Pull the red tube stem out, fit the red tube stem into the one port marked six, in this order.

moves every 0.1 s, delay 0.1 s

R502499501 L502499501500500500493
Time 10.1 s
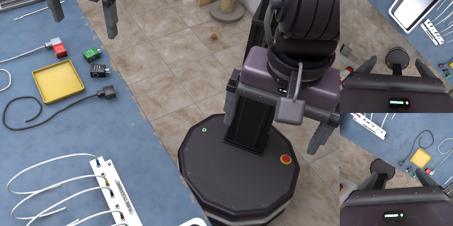C552 R461609384500600500409500541110e459519457 L538607320500600500409500541110e609524342

L498502501499501501500
L492507500498504502478
L485514500497507504500
L477519499495510506478
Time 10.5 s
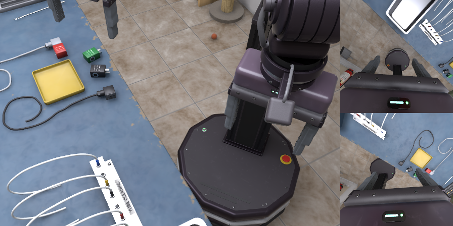C552 R462609384500600500409500541110e459519457 L535609320498600498411499545088e608525342

L472524499493512507500
L468527499493513508476
R501499501 L466528499493514509500e484515496
L466528499492515509476
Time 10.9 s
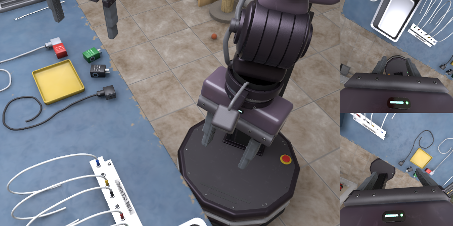C552 R461609384500600500409500541110e459519457 L521620320486599490421495561050e603530340

L467528499492515509500
L467529498492514509478
L467530498492514509500
L468530498492515509500e482521498
